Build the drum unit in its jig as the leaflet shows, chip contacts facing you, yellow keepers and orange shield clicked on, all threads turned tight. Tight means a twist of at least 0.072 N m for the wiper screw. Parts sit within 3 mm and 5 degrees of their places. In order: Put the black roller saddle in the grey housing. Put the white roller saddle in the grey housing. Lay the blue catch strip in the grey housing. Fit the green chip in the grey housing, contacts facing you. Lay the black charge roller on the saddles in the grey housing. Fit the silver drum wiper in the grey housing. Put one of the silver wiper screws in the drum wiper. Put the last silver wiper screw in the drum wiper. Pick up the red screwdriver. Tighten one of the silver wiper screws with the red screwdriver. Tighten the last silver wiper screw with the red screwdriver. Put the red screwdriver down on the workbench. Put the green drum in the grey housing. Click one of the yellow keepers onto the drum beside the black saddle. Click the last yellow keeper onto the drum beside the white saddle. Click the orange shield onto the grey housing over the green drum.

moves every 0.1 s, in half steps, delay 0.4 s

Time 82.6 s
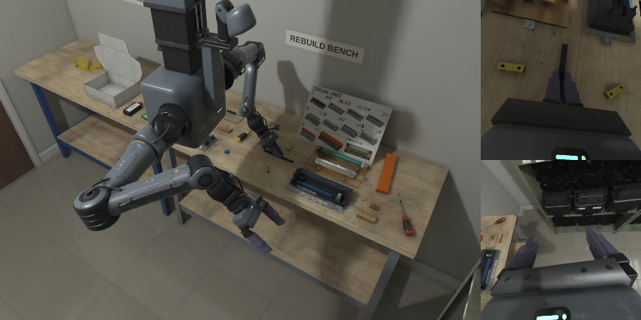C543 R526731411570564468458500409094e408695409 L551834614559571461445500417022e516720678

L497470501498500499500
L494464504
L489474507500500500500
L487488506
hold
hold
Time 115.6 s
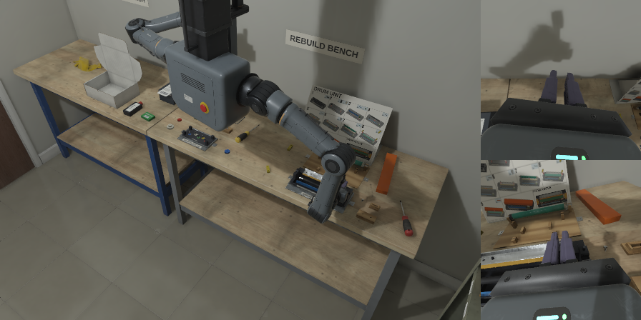C543 R618820551553528580583500445008e585728490 L487732730552564556573500431019e377696688

R500500500
hold
hold
hold
hold
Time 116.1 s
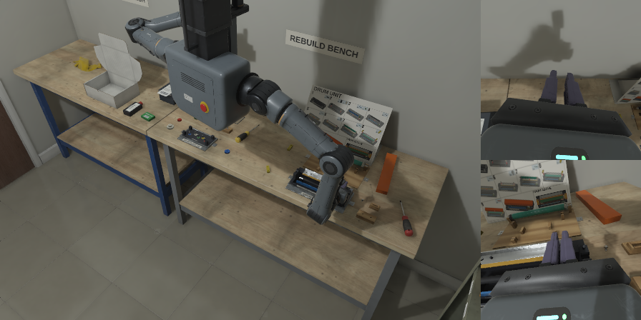C543 R618820551553527580583500445008e584729490 L487732730552564556573500431019e377695688

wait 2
R498502499
hold
R498504499
R496504499
hold
R499502497
hold
R502502501
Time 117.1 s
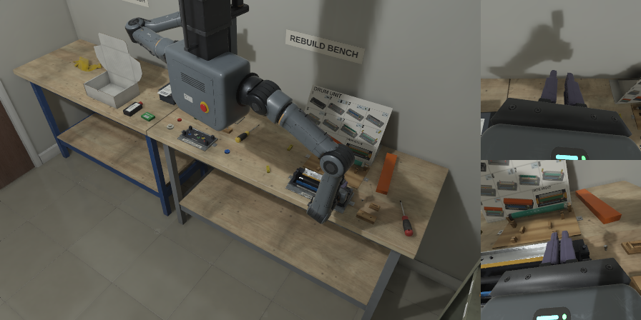C543 R618821551553527580583500445008e584729490 L487732730552564556573500431019e377695688

hold
R501500503
R499500502
R499502502
R497502501
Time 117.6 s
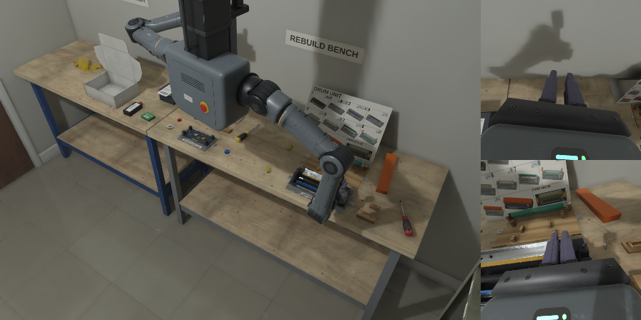C543 R618821551553528580583500445008e584729490 L487732730552564556573500431019e377695688

hold
R498502499
hold
R501502498
hold
hold
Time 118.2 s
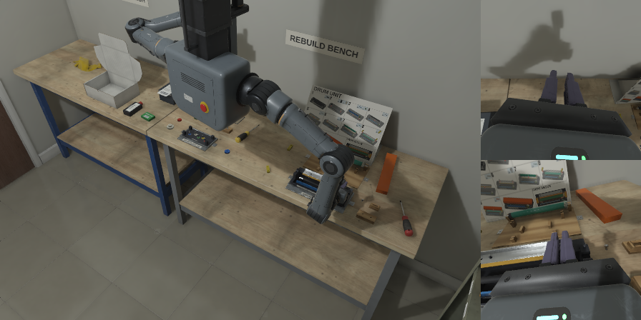C543 R618821551553527580583500445008e584730490 L487732730552564556573500431019e377695688

hold
R499502497
R499500496
hold
R503502499
hold
R501500503
R503500503
hold
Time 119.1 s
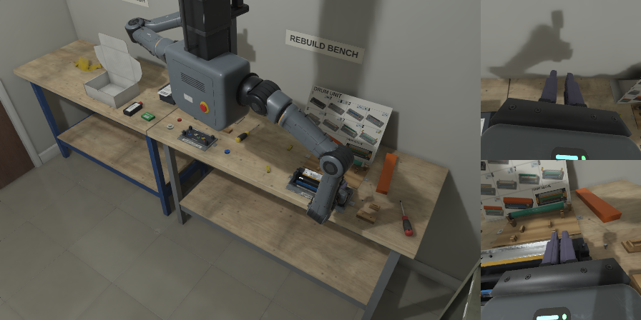C543 R617821551553528580583500445008e584729490 L487732730552564556573500431019e377695688

R499502504
hold
R497502503
R497500501
R496502499
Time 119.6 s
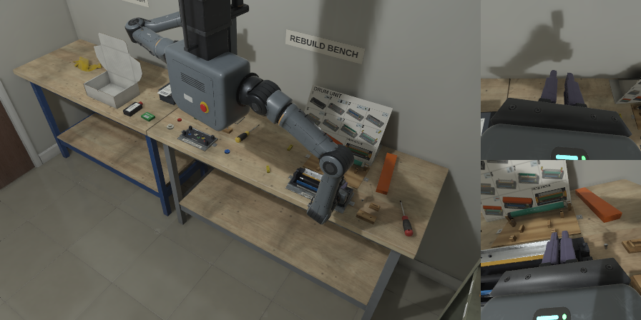C543 R618822551553528580583500445008e584730490 L487732730552564556573500431019e377695688

R498502499
R500502500
hold
hold
hold
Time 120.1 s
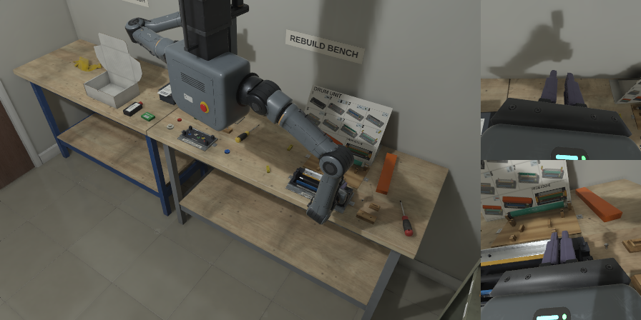C543 R618822551553528580583500445008e584730490 L487732730552564556573500431019e377695688

hold
hold
hold
hold
hold
R500500500500500500509
